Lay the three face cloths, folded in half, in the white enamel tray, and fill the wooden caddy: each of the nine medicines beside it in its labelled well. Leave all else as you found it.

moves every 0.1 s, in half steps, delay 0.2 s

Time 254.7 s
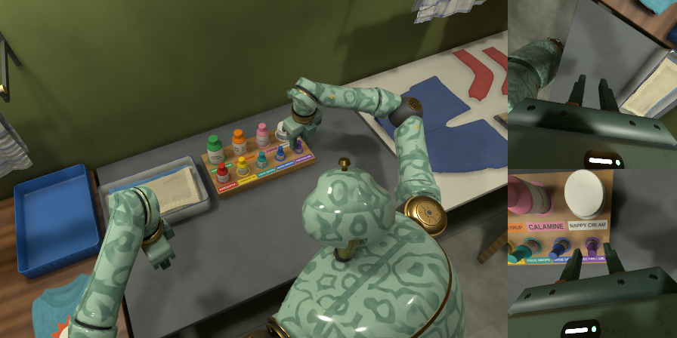C553 R525727440496600506583500555040e597693436 L440700335500600500443500582025e424678272

R500476498
R500470500
R502464500
R506460497
R511458493
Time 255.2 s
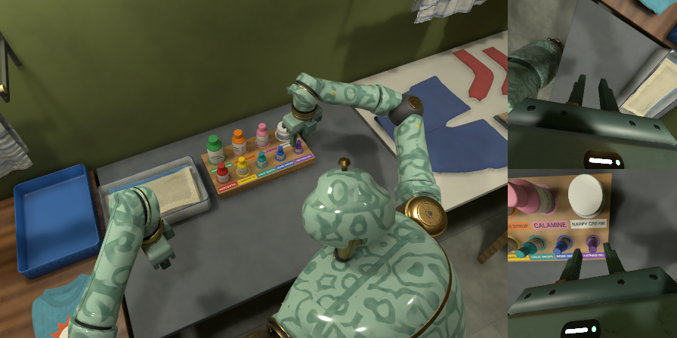C553 R525722440496600506583500555040e596689436 L440700335500600500443500582025e424678272

R519458490
R523464488
R515478492
hold
hold
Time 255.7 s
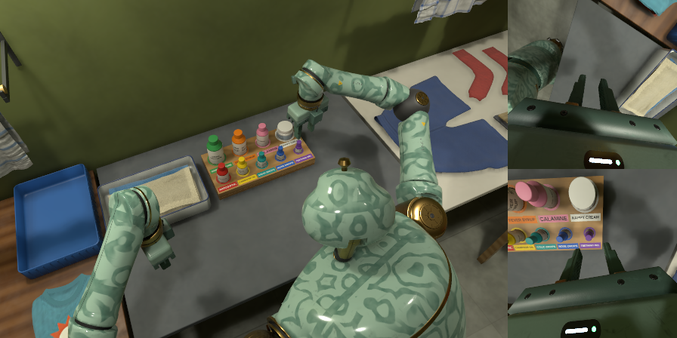C553 R529712438496600506583500555040e599683434 L440700335500600500443500582025e424678272

hold
R506494499500500500540 L502498498500500502540
R511490495500500500540 L502498498500500502540
R519484492500500500540 L502498498500500500540
R525478489500500500530 L500500498500500500540
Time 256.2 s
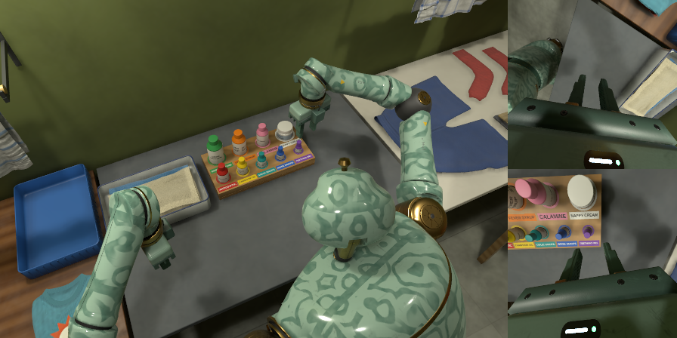C553 R530711438496600506583500555067e599683434 L440700334499600500443499582049e424678272

R532474485 L500500498500500500537
R536474482
R540478482
R540480480
R540482480
